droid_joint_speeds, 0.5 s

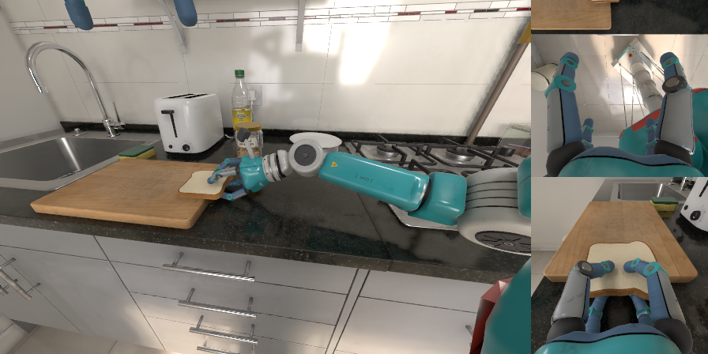R joints 11 33 -20 101 -111 33 -82, 516 -187 35, 67 66 -34, 33 -67 -66, 22, tips 0 -18 123, 17 0 123, 0 17 123, -18 0 123. L joints 108 21 -67 89 -72 96 2, 351 -49 305, 0 0 -100, 0 -100 0, 126, tips 0 73 123, 73 0 123, 0 -73 123, -73 0 123. Torso joints 535. Camera 149 -55 255, 70 -52 -48, -60 -80 0

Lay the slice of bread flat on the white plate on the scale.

[0.05, 0.02, 0.05, 0.12, -0.12, 0.10, 0.21, 0.85, 0.000, 0.003, -0.002, -0.002, 0.000, 0.001, 0.000, -0.003, 0.000, 0.003, 0.000, 0.000, 0.00, 0.00, 0.00, 0.00, 0.00, 0.00, 0.00, 0.00, 0.000, 0.000, 0.000, 0.000, 0.000, 0.000, 0.000, 0.000, 0.000, 0.000, 0.000, 0.000, 0.000]
